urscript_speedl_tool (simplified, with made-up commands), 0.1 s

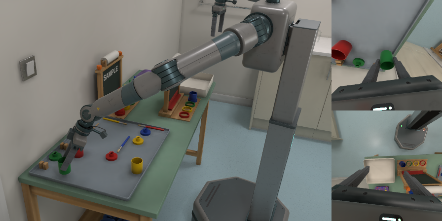R 349 481 2057, 0 100 1, -46 0 -89, 128. L -374 834 1102, -45 88 -10, 22 0 -97, 49. Base. Camera 1671, 3 46 89, 100 -6 0

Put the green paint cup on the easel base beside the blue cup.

right: speedl(in_tool([0.003, -0.001, -0.001, 0.00, 0.00, 0.00]), a=5)
right: rq_move(0)
left: speedl(in_tool([0.190, -0.106, -0.117, 0.10, 0.10, 0.40]), a=5)
left: rq_move(162)
set_base([0.000, 0.000, 0.00])
